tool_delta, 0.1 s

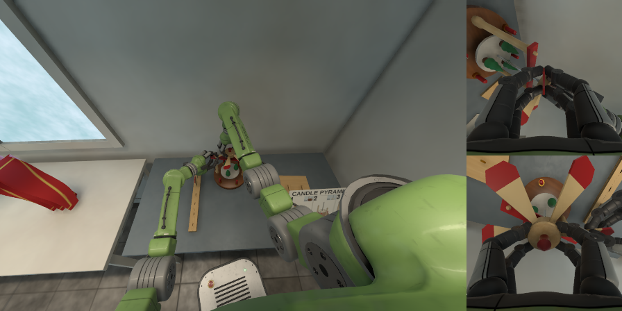R -17 628 538, 0 100 2, -93 0 -37, 34, tips 18 -26 145, 18 24 145, -18 25 146, -18 -24 146. L -99 631 504, 53 38 76, -11 -86 50, 0, tips 19 6 146, 18 -8 146, -18 -7 146, -18 6 145. Base. Camera 860, 0 78 63, 100 0 0

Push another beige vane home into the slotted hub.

R500500500500500500485t499524491i503467485m503467486r503535483 L498500501t500486493i500521489m500518491r501481490 B500500500
